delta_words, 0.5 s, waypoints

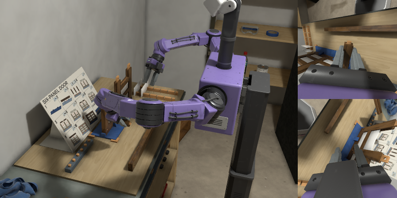R 24 828 1649, -33 80 -51, -75 -54 -37, 40. L -87 881 1336, 37 82 43, -39 56 -73, 23. Base. Camera 1924, 1 49 87, 100 -3 0

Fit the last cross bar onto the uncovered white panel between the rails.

R left 55 up 10 near 111 tipnear 6 ccw 12 tipleft 9 L right 65 up 34 away 107 tipaway 4 cw 5 tipright 11 close 23 B500500500
